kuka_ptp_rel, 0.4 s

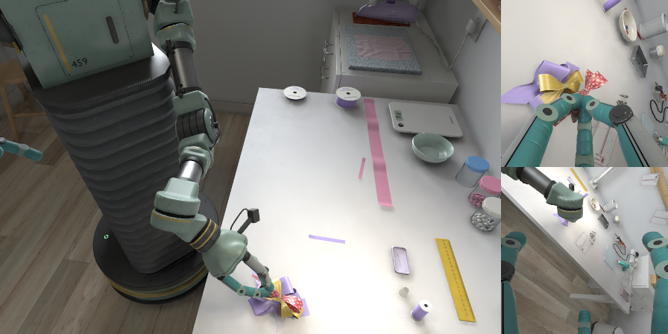R joints 29 62 5 142 -122 89 -123, 422 -242 1115, 65 56 -52, 76 -55 35, 142, tips 0 -82 147, 71 41 147, -71 41 147. L joints 45 -11 -36 62 121 101 35, 690 60 837, 66 40 -64, 54 34 77, 0, tips 0 3 148, 6 -4 149, -7 -4 149. Torso joints 360. Camera 903 -124 1469, -57 40 -72, 58 82 -1

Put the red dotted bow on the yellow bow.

L: PTP_REL {A1 -0.32, A2 0.20, A3 0.08, A4 0.76, A5 -0.26, A6 0.41, A7 -0.46}
L: GRIP(49.3)
